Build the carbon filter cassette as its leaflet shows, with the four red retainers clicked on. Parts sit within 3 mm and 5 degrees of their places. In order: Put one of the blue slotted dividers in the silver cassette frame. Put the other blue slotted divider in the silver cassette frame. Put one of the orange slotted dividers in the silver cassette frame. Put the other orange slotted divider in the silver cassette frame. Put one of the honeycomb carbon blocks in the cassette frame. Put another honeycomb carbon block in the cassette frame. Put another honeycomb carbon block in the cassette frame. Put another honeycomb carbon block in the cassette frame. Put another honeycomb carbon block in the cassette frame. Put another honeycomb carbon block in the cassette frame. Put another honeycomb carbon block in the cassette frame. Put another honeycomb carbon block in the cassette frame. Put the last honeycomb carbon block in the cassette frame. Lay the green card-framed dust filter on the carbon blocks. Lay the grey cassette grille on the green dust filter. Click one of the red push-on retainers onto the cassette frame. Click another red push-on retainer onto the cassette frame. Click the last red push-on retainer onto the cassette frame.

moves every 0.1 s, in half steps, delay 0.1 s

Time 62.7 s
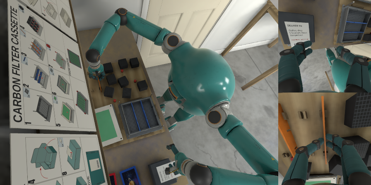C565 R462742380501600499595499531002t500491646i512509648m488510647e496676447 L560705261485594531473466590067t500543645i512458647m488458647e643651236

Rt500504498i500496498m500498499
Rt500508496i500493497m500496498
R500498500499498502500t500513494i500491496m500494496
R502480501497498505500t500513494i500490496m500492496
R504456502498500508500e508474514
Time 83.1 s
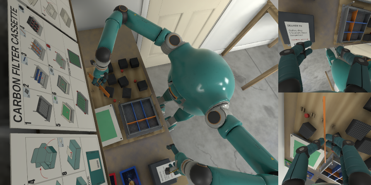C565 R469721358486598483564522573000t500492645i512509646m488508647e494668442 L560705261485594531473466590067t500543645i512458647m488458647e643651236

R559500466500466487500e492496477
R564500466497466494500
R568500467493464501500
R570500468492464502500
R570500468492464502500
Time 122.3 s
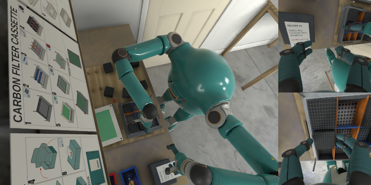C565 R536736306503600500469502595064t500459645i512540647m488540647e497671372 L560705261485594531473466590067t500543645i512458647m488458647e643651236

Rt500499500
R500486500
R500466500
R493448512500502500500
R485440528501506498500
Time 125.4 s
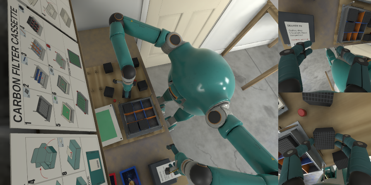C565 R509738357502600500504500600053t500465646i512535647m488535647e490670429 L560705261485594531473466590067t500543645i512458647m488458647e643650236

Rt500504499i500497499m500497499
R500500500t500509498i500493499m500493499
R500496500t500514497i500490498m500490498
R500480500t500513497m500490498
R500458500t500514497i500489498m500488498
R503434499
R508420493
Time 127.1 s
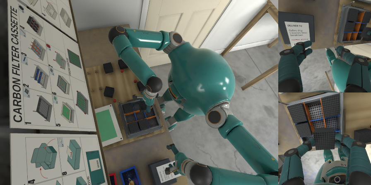C565 R536718327498600495480505598049t500467645i512533646m488533647e493657391 L560705261486594531473466590067t500543645i512458647m488458647e643651236

R554512438495486502500
R540526456497488501500
R521526475
R507524490
R501514498
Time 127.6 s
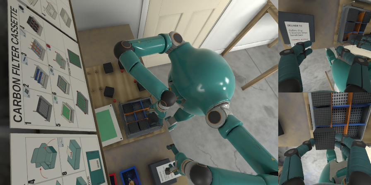C565 R549722313498600492469507595049t500467645i512533646m488533647e500659373 L560705261486594531473466590067t500543645i512458647m488458647e643651236

hold
R499500502
hold
R500500500
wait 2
R500502500
R500506500499500502500
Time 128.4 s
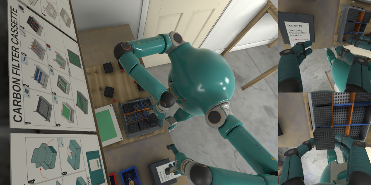C565 R550724312498600492469507595049t500467645i512533646m488533647e500660373 L560705261485594531473466590067t500543645i512458647m488458647e643650236

R501508498
R501510498
R501510498
R501510498
R501510498
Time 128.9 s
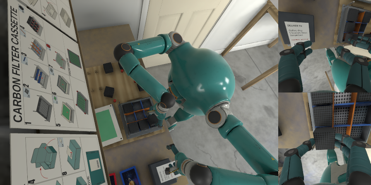C565 R550727312497600491469507595049t500467645i512533646m488533647e500661372 L560705261485594531473466590067t500543645i512458647m488458647e643650236

R501510498
R502508501
R503506504
R503506504
R500506500503500499500
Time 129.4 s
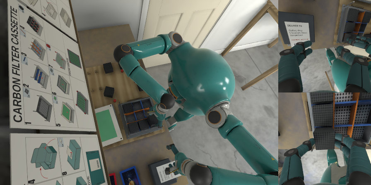C565 R550729312497600491469507595049t500467645i512533646m488533647e500662371 L560705261485594531473466590067t500543645i512458647m488458647e643650236

R498508499
R498508499504500497500
R499506497504500497500
R499506497505500498500
R499508497506500497500
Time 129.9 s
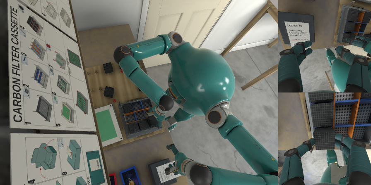C565 R550731312499600494469505595049t500467645i512533646m488533647e500664370 L560705261485594531473466590067t500543645i512458647m488458647e643650236

R497508496507500495500
R497508496506500497500
R499510497
R500510500
R500508500
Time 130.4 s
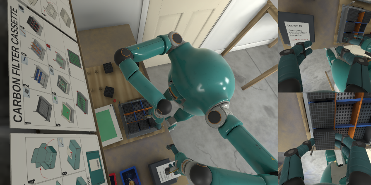C565 R550733311501600499469501595049t500467645i512533646m488533647e500666369 L560705261485594531473466590067t500543645i512458647m488458647e643650236

R500508500
R501508498
R499508497501500498500
R498510499
R500508500
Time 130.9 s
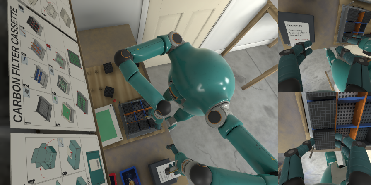C565 R550736311502600500469501595049t500467645i512533646m488533647e500668368 L560705261485594531473466590067t500543645i512458647m488458647e643650236

hold
hold
R500500500502500501500t500510498i500492499m500492499
Rt500503500i500497500m500497500
Rt500499500i500501500m500501500
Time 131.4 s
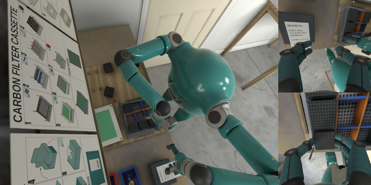C565 R550737311502600500469500595049t500467645i512533646m488533647e500668368 L560705261485594531473466590067t500543645i512458647m488458647e643650236

Rt500498500i500502500m500502500
Rt500497500i500503500m500503500
Rt500496500i500504500m500504500
Rt500492500i500506500m500506500
hold
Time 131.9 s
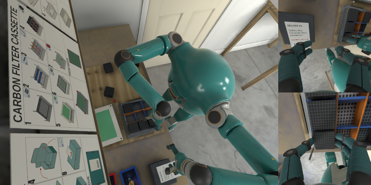C565 R550736311502600500469500595056t500463646i512536647m488536647e501668368 L560705261485594531473466590067t500543645i512458647m488458647e643650236

Rt500496500
hold
R500498500i500501500
R500486500
R500470500
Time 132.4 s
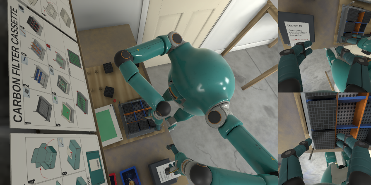C565 R550736311502600501469500595067t500457646i512541647m488541647e501668368 L560705261485594531473466590067t500543645i512458647m488458647e643650236

R500454500498500499500
R499442502
R499448502
R500462500
R500480500
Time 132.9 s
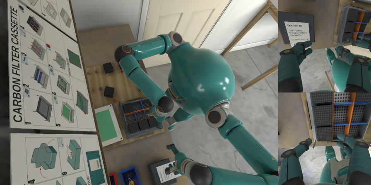C565 R550724311502600500469501595067t500457646i512541647m488541647e501662370 L560705261485594531473466590067t500543645i512458647m488458647e643650236

hold
hold
hold
B496501500
B484505500
B469510500
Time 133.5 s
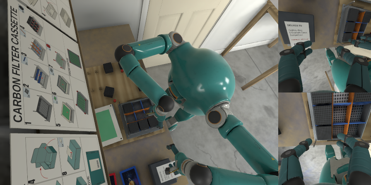C565 R550722311502600500469501595067t500457646i512541647m488541647e502661370 L561705261486594531473466590067t500543645i512458647m488458647e644650236

B459514500
B458514501
B466511501
B481506500
hold
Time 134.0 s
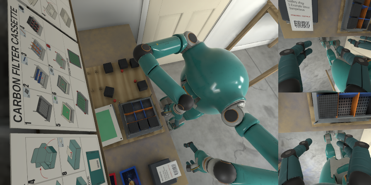C565 R572722314502600500469501595067t500457646i512541647m488541647e521661372 L583705264485594531473466590067t500543645i512458647m488458647e664650238

hold
hold
hold
hold
hold
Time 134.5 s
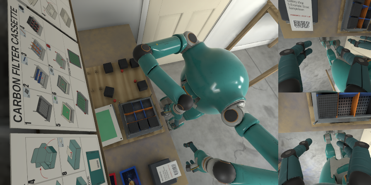C565 R571722314502600500469501595067t500457646i512541647m488541647e522661373 L582705264485594531473466590067t500543645i512458647m488458647e665650238

hold
R485502515
R469502531
R449502547
R434504562
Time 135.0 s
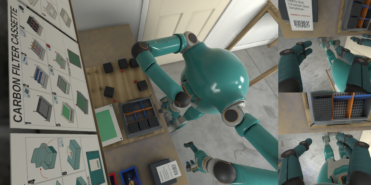C565 R567722318502600500469501595067t500457646i512541647m488541647e520661376 L582705264485594531473466590067t500543645i512458647m488458647e665650238

R428506570500498500500
R426506573
R424504572
R424504572
R424506572e493506601
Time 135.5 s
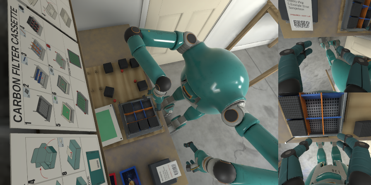C565 R546724337502600499468502595067t500457646i512541647m488541647e511664402 L582705264485594531473466590067t500543645i512458647m488458647e665650238

R423506574503498499500e500504600
R424506572e507504592
R424506572
R424504572
R423506574499498502500
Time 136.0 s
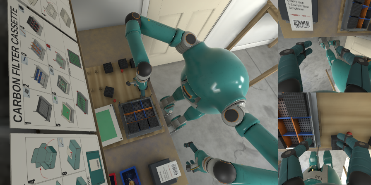C565 R525725356502600500467501595067t500457646i512541647m488541647e512666429 L582705264485594531473466590067t500543645i512458647m488458647e665650238

R423506574
R424504572
R422504571
R422506571
R423506574500498500500e525492541
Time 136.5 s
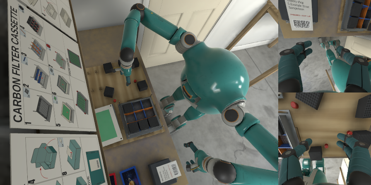C565 R503727376501600499467502594067t500457646i512541647m488541647e518667449 L582705264485594531473466590067t500543645i512458647m488458647e665650238

R424504572e522496535
R422504571e519498528
R424508572e514502521
R433512564
R447520551
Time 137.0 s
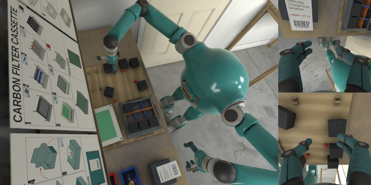C565 R482729395502600498466502594067t500457646i512541647m488541647e523667458 L582705264485594531473466590067t500543645i512458647m488458647e665651238

R467522532501498503500
R481520517
R492512507
hold
hold
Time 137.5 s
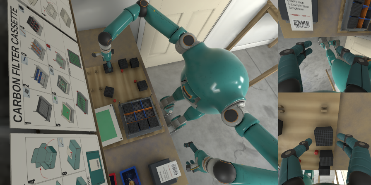C565 R475733401501600499465502594067t500457646i512541647m488541647e524669459 L582705264485594531473466590067t500543645i512458647m488458647e665651238

hold
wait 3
R503512499t500505500i500495500m500495500
R503524499
R503524499501500498500t500505500i500495500m500495500
R501518498t500505500i500495500m500495500
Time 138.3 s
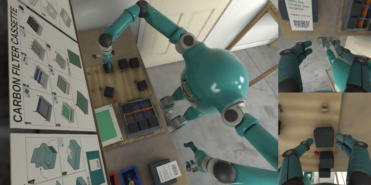C565 R476736401501600499465502594059t500461646i512537647m488537647e524670459 L582705264485594531473466590067t500543645i512458647m488458647e665651238

Rt500505500i500495500m500495500
R500504500t500505500i500495500m500495500
Rt500502500i500495500m500499500
R500500500t500504499i500498499m500497499
Rt500509498i500494499m500493499
R500498500t500514497i500490498m500489498
R500480500t500514497
R500458500t500514497i500489498m500489498
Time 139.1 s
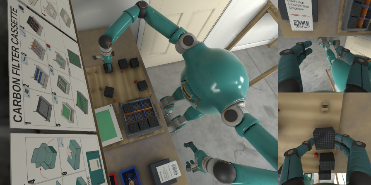C565 R476738401502600499465501594050t500466645i512533647m488533647e523670459 L582705264485594531473466590067t500543645i512458647m488458647e665651238

R501434498
R507420492
R523432470498500499500
R542454443497500501500
R555478428497502501500e490488481
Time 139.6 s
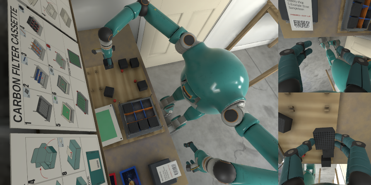C565 R478722398501600498465502594049t500466645i512533647m488533647e524666459 L582705264485594531473466590067t500543645i512458647m488458647e665651238

R559492421497502501500e485490474
R560498419497502501500
R558500418497502501500
R558500418496502503500
R560500419
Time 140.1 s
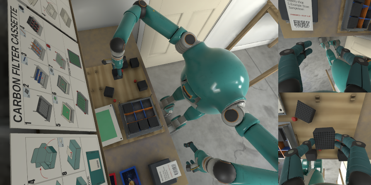C565 R494719377500600496466503594049t500466645i512533647m488533647e520665451 L582705264486594531473466590067t500543645i512458647m488458647e665650238

R560500419497502501500e477496446
R560498419496502500500e478494440
R559498421496502500500e479498434
R557498420496502503500e481496430
R560502419e483496422
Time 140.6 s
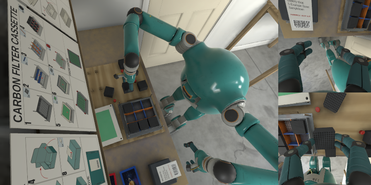C565 R511718355498600493468506595049t500466645i512532647m488533647e513664435 L582705264485594531473466590067t500543645i512458647m488458647e665650238

R557500421496500503500e488494425
R547514435
R537524449497502501500
R522528473
R509524491
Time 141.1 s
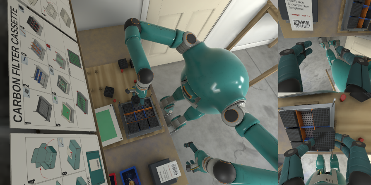C565 R525721337497600492469507595049t500466645i512532647m488533647e510665415 L582705264486594531473466590067t500543645i512458647m488458647e665650238

R500514500
hold
R500500500
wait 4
R500502500
R500506500
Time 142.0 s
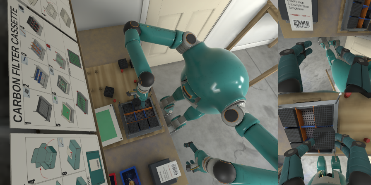C565 R526725336497600491469508595049t500466645i512532647m488533647e510666414 L582705264485594531473466590067t500543645i512458647m488458647e665650238

R501508498
R501508498
R501510498499500497500
R500510500
R500508500
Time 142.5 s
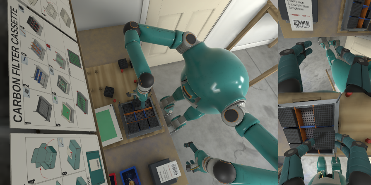C565 R527727335498600491469508595049t500466645i512532647m488533647e510668414 L582705264485594531473466590067t500543645i512458647m488458647e665650238

R500508500
R502508501
R503508504
R501506503
R500506500501500498500
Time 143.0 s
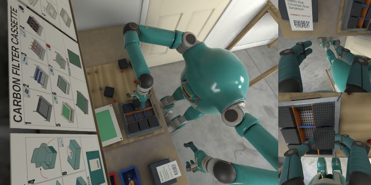C565 R527729336498600491469508595049t500466645i512532647m488533647e509669414 L582705264485594531473466590067t500543645i512458647m488458647e665650238

R500506500504500497500
R501508498
R499508497504500497500
R497508496506500497500
R497506496506500497500
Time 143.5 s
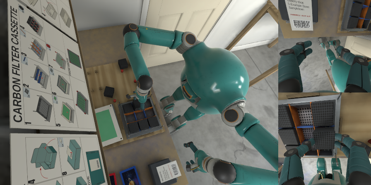C565 R527731335500600493470507595049t500466645i512532647m488533647e509670413 L582705264485594531473466590067t500543645i512458647m488458647e665650238

R497506496506500497500
R499508497505500498500
R499510497503500499500
R500510500
R500508500501500498500
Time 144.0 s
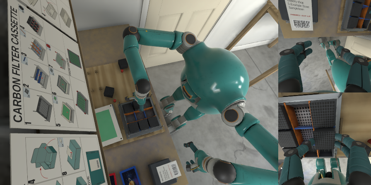C565 R526733335502600498470502595049t500466645i512532647m488533647e509671409 L582705264485594531473466590067t500543645i512458647m488458647e665650238

R500508500
R498508499
R498508499502500501500
R500510500
R500508500
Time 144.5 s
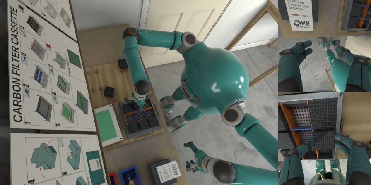C565 R526736334503600499470502595049t500466645i512532647m488533647e509673409 L582705264485594531473466590067t500543645i512458647m488458647e665650238

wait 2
Rt500507499i500495499m500494499
Rt500501500i500500501m500500501
Rt500499500i500502500m500502500
Rt500498500i500503500m500503500
Rt500497500i500504500m500504500
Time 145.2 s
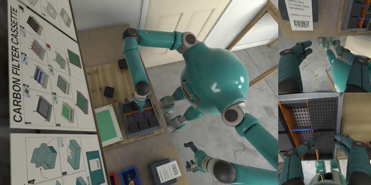C565 R526736334502600500470501595052t500464646i512533647m488534647e509673408 L582705264485594531473466590067t500543645i512458647m488458647e665650238

Rt500493500i500508500m500508500
Ri500509500m500509500
hold
Ri500502500m500502500
hold
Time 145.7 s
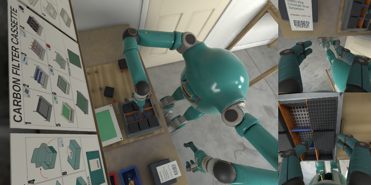C565 R526737335502600499470501595067t500458646i512542647m488542647e509673409 L582705264485594531473466590067t500543645i512458647m488458647e665650238

R500488500
R500470500
R500450509
R498438529e505462528
R495450554e505464557
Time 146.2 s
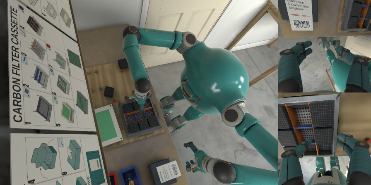C565 R526729336502600499470501595068t500457646i512542647m488542647e509670410 L582705264485594531473466590067t500543645i512458647m488458647e665650238

R493478583
R494500599
R494508604
R494508604
R495506602
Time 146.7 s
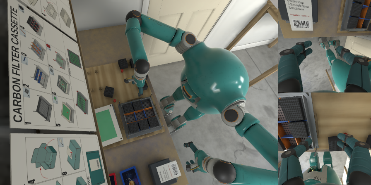C565 R524725360502600499470502595068t500457646i512542647m488542647e512666432 L582705264485594531473466590067t500543645i512458647m488458647e665650238

R495506602
R493506601
R493508601
R492508603
R493506601
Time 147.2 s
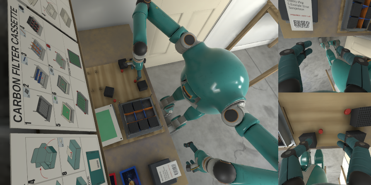C565 R521727388501600499470501595068t500457646i512542647m488542647e526665461 L582705264485594531473466590067t500543645i512458647m488458647e665650238

R495506602
R494510595
R495518579
R496522557501500503500
R497522535
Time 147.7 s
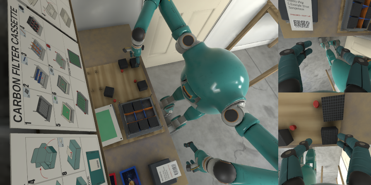C565 R519730412501600499469501595068t500457646i512542647m488542647e548660480 L582705264485594531473466590067t500543645i512458647m488458647e665650238

R499516515
R500508504
hold
R500500500
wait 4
R501512498498498499500t500505500i500495500m500495500
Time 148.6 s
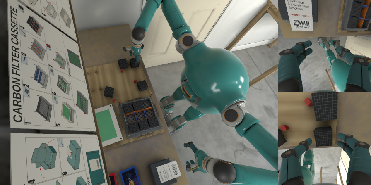C565 R519733416500600500469500595068t500457646i512542647m488542647e553659481 L582705264485594531473466590067t500543645i512458647m488458647e665650238

R502522496499496497500
R501524498t500505500i500495500m500495500
R501518498500498500500t500505500i500495500m500495500
Rt500505500i500495500m500495500
Rt500505500i500495500m500495500
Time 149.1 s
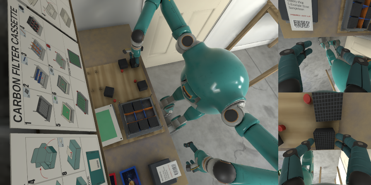C565 R519738415502600499467501595055t500464646i512536647m488536647e551659481 L582705264485594531473466590067t500543645i512458647m488458647e665650238

Rt500505500i500495500m500495500
Rt500503499i500498499m500498499
Rt500508498i500495499m500494499
R500496500t500513497i500491498m500491498
R500480500t500514497i500490498m500490498
R500458500t500514497i500489498m500489498
R502430496e513502509
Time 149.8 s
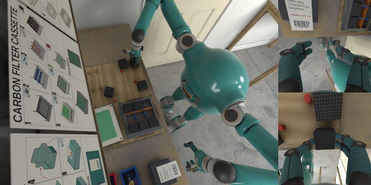C565 R519736415501600499467501594049t500467645i512533646m488533647e551659481 L582705264485594531473466590067t500543645i512458647m488458647e665650238

R505414487e504502505
R512432454497500501500m500489498
R520462422
R524484402497500501500
R527496396
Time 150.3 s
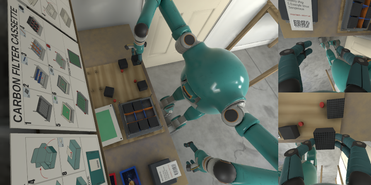C565 R522719406500600498467502594049t500467645i512533646m488533647e547659478 L582705264485594531473466590067t500543645i512458647m488458647e665651238

R527500396497502501500e410508419
R525498395496502503500e416504411
R526498394496500503500e424500401
R528500394495500502500
R527500396495502502500
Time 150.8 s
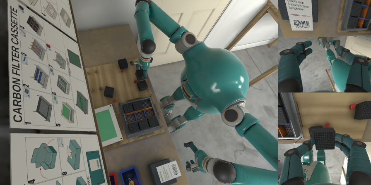C565 R530718377499600496468504595049t500467645i512533646m488533647e523661455 L582705264486594531473466590067t500543645i512458647m488458647e665650238

R527498396
R527500396496500503500
R526502398496500503500e476496389
R522512414496500503500
R516522433496500503500
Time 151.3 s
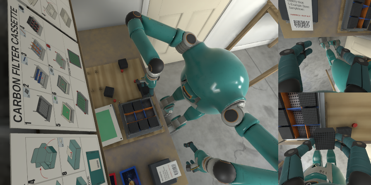C565 R538719349498600493469506595049t500467645i512533646m488533647e512662424 L582705264486594531473466590067t500543645i512458647m488458647e665651238

R508528464
R504526489
R500516500
hold
R500500500
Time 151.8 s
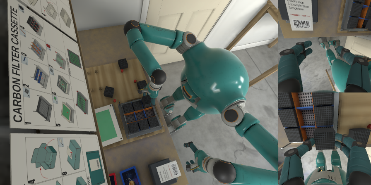C565 R540725340497600492469507595049t500467645i512533646m488533647e510665413 L582705264486594531473466590067t500543645i512458647m488458647e665650238

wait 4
R500502500
R500504500498500499500
R501508498
R499508497
R500510500
